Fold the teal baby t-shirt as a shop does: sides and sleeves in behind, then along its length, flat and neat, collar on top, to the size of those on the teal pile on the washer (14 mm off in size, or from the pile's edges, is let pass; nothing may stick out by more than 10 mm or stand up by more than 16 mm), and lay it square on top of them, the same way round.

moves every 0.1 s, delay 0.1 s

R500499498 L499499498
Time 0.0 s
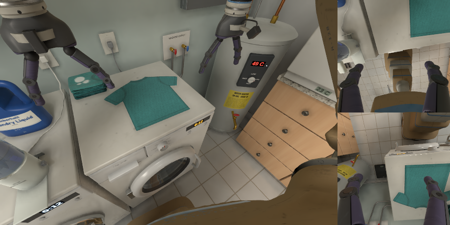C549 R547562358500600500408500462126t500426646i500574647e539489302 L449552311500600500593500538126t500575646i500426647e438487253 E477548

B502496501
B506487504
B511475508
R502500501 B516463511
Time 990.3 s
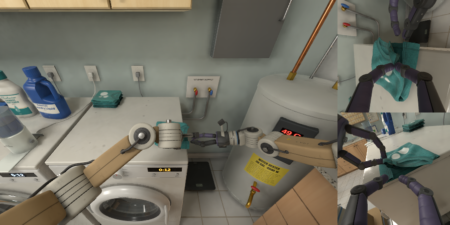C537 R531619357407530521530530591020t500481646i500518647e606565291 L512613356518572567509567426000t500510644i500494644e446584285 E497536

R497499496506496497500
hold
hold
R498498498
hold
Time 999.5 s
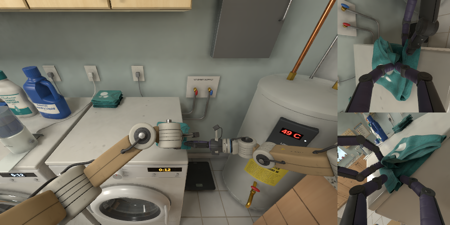C537 R525622355408524531539561569025t500479646i500521646e607570289 L512613357518572567509567426000t500510644i500494644e446584285 E497536

R502498497493502501500
R501497496491503502500
R500497495492503502500i500499500
R500496495495502501500
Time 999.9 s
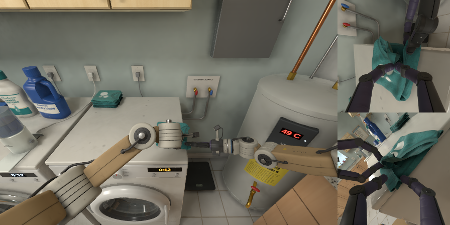C537 R525622354408525531540568562025t500479646i500521646e608569288 L512613357518572567509567426000t500510644i500494644e446584285 E497536

R499496496i500499500
R499496497t500505499i500493498
R499496498t500504500i500496500
R500496500t500499500i500500501
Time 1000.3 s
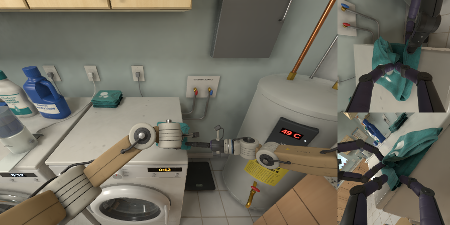C537 R525621353409525532540570559017t500482645i500516646e610568288 L512613357518572567509567426000t500510644i500494644e446584285 E497536

Rt500504499i500493498
R500497500t500503500i500497500
R500498500t500504499i500494498
R500498501t500502501i500499501
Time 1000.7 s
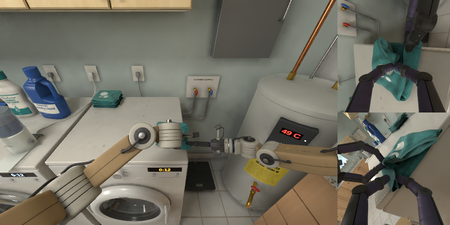C537 R526621354409525532540570560012t500485645i500513645e610568288 L512613357518572567509567426000t500510644i500494644e446584285 E497536

R500499500t500503501i500498501
R501499500i500498501
R501499500t500504500i500497500
Rt500505500i500496500
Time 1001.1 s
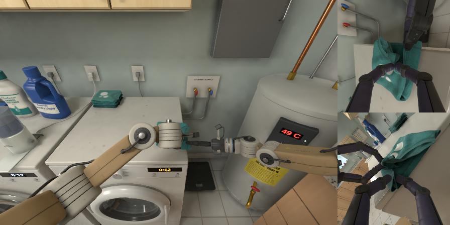C537 R526621354409525532540570560005t500488646i500510646e609568288 L512613357518572567509567426000t500510644i500494644e446584285 E497536

R500498500t500505500i500496500
Rt500505500i500496500
Rt500505500i500495500
Rt500506500i500494500
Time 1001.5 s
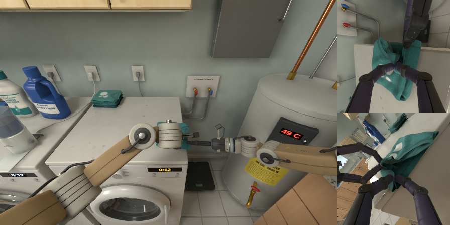C537 R527621355409525532540570560000t500492647i500509647e609568288 L512613357518572567509567426000t500510644i500494644e446584285 E497536

Rt500507499i500493499
Rt500511495i500486494
Rt500519490i500475487
Rt500525486i500466480
Ri500467480
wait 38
R499497500 L499497499
R499495502 L498496499
R499495504 L498495499
R499496504 L498496499
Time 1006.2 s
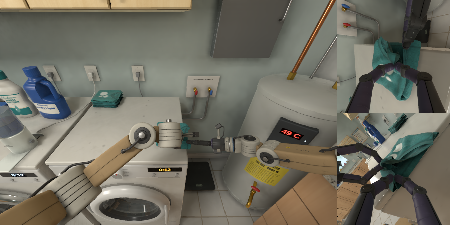C537 R527620355409525532540570560000t500493648i500508648e609568288 L512612357518572567509567426000t500510644i500494644e446584285 E497536

R499496503 L498496499
R499497503 L498495499
R499497504 L498495499
R499498504 L499496499
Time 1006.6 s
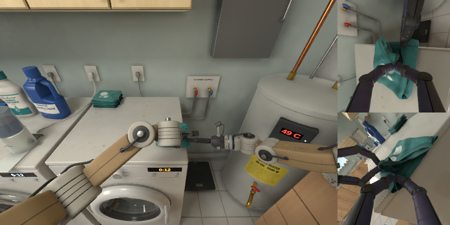C537 R527619357409525532540570560000t500493648i500508648e608568289 L512611357518572567509567426000t500510644i500494644e446584285 E497536

R499498504 L499497499
R499498504
R499498504
R499498504
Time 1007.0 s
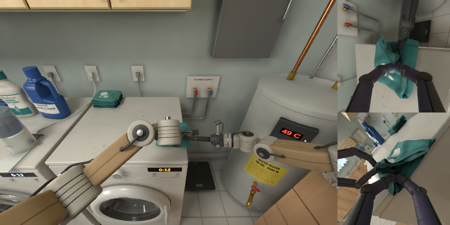C537 R527619360409525532540570560000t500493648i500508648e606568290 L512610357518572567509567426000t500510644i500494644e447584285 E497536

R499498504
R498498504
hold
hold
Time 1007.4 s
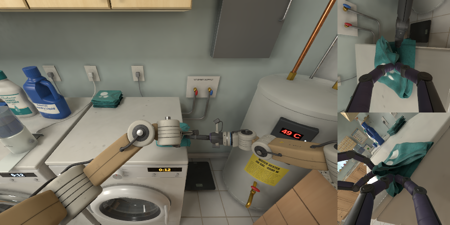C537 R526619362409525532540570560000t500493648i500508648e604569291 L512610357518572567509567426000t500510644i500494644e447584285 E497536

R500498499
hold
hold
hold
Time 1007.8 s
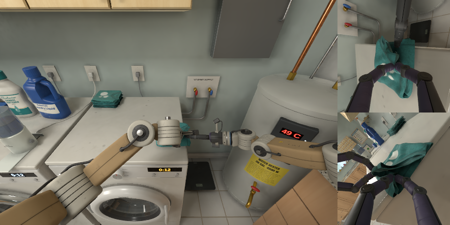C537 R526619362409525532540570560000t500493648i500508648e604569291 L512610357518572567509567426000t500510644i500494644e447584285 E497536

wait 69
R499498501
R499499503
R499499504
R499498504
R499498504
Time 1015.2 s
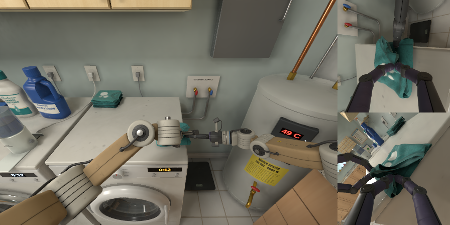C537 R527619364409525532540570560000t500493648i500508648e603569291 L512610357518572567509567426000t500510644i500494644e447584285 E497536

R499498504
R499498504
R499498503
R499499503
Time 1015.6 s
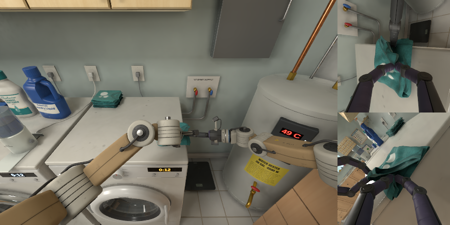C537 R527619366409525532540570560000t500493648i500508648e600570292 L512610357518572567509567426000t500510644i500494644e447584285 E497536

R498500503
R498499502
hold
hold
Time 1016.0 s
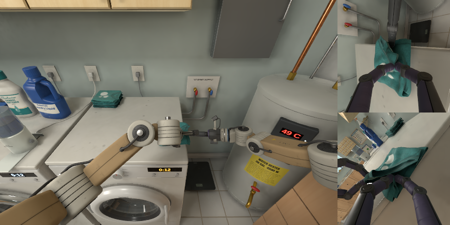C537 R526620368409525532540570560000t500493648i500508648e598571293 L512610357518572567509567426000t500510644i500494644e447584285 E497536

R500498498
hold
hold
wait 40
R499499499
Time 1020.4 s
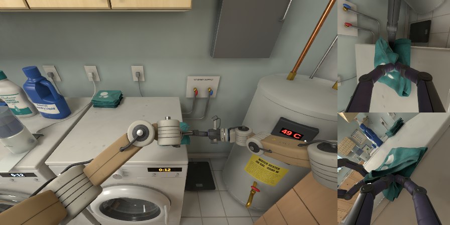C537 R526620368409525532540570560000t500493648i500508648e598571293 L512610357518572567509567426000t500510644i500494644e447584285 E497536

R499499500
R499499501
R499499501
R498500501
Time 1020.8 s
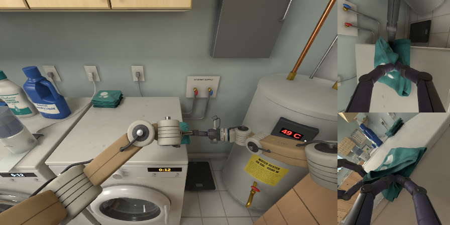C537 R526620369409525532540570560000t500493648i500508648e597572293 L512610357518572567509567426000t500510644i500494644e447584285 E497536

Rt500524486i500468481
R498499500t500517490i500476487
R498498500t500503496i500493495
R499497500t500493498i500505498
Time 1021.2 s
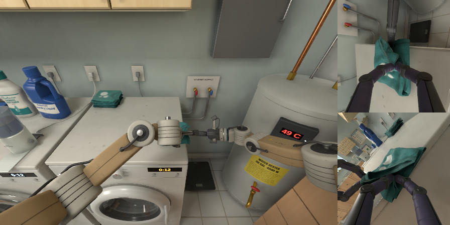C537 R526621370409525532540570560000t500492647i500508647e595573293 L512610357518572567509567426000t500510644i500494644e447584285 E497536

R501497500t500492498i500508499
R505497500t500492499i500509500
R507498500t500497500i500505501
R510497500i500501501
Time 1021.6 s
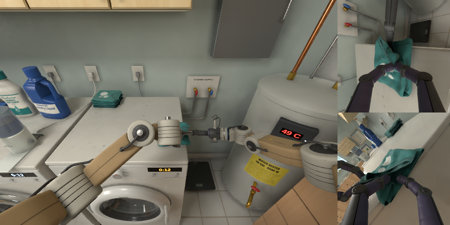C537 R528621370409525532540570560015t500484645i500515646e595573293 L512610357518572567509567426000t500510644i500494644e447584285 E497536

R511496499t500501501
R514494497i500499500
R515492495
R513489493
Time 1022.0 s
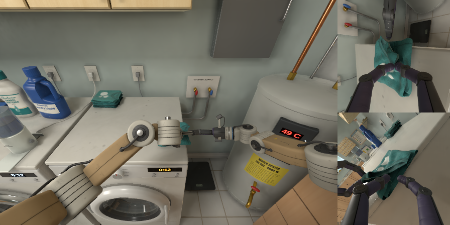C537 R533620370409525532540570559014t500484646i500515647e597573293 L512610357518572567509567426000t500510644i500494644e447584285 E497536

R511487492
R506491494
R502495496
hold
